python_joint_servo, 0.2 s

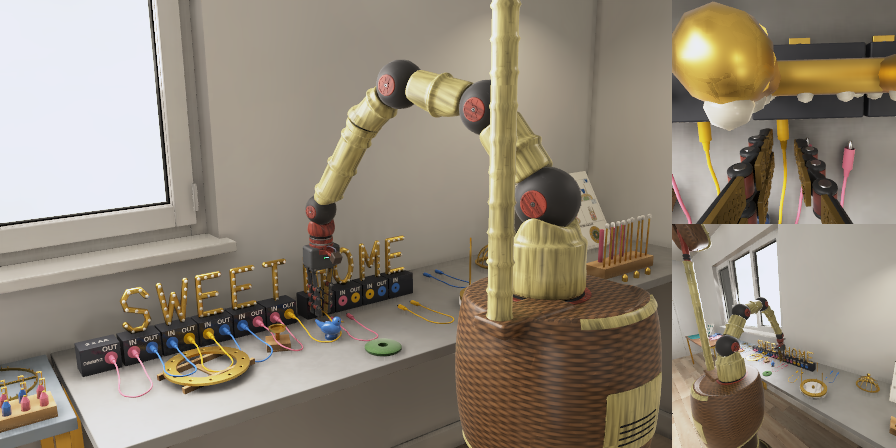R joints -15 37 29 79 -2 31 16, 653 165 46, 6 0 -100, 1 -100 0, 22. Torso joints 244. Base. Camera -816 1037 671, 82 -52 -22, -54 -84 -3
arm.servo_j([-0.265, 0.647, 0.510, 1.387, -0.027, 0.537, 0.281])
arm.gripper.move(0.022)
torso.move(0.244)
base.move(0.000, 0.000, 0.000)

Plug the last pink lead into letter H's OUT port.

arm.servo_j([-0.268, 0.611, 0.521, 1.423, -0.029, 0.528, 0.292])
